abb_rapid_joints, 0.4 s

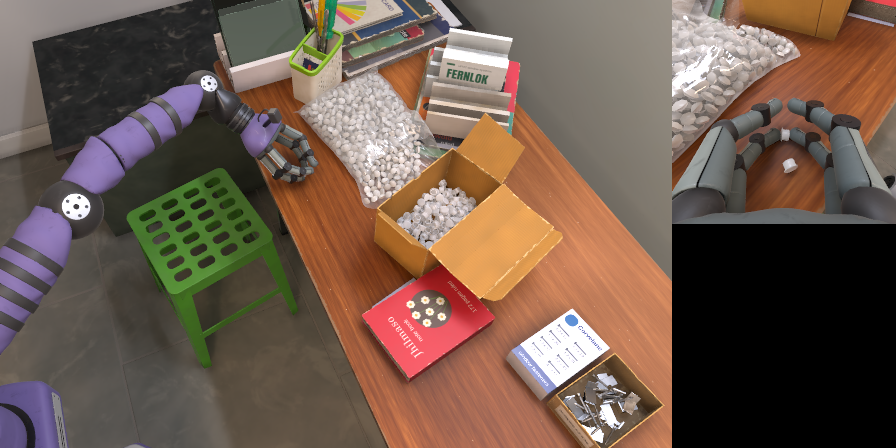R joints 43 77 -48 25 -7 74 174, 347 -695 27, -57 -58 -58, -71 70 0, 4, tips 18 -9 147, 18 12 146, -18 13 147, -18 -12 147. Torso joints 316. Camera -348 -472 917, 51 -21 -83, -40 -92 -1
MoveAbsJ [43.2,77.5,-48.5,24.7,-7.1,73.7,173.6], vmax, fine, tool0;
g_MoveTo 4.5;
Set_thumb [18.4,-8.7,146.7];
Set_index [18.4,11.8,146.5];
Set_middle [-18.4,13.3,146.7];
Set_ring [-18.4,-12.0,146.6];
Set_torso [316.4];

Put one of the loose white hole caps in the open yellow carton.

MoveAbsJ [43.4,77.1,-48.4,24.2,-7.0,74.3,173.1], vmax, fine, tool0;
g_MoveTo 0.0;
Set_thumb [18.4,-4.1,146.7];
Set_index [18.4,5.2,146.5];
Set_middle [-18.4,10.4,146.5];
Set_ring [-18.4,-9.1,145.6];
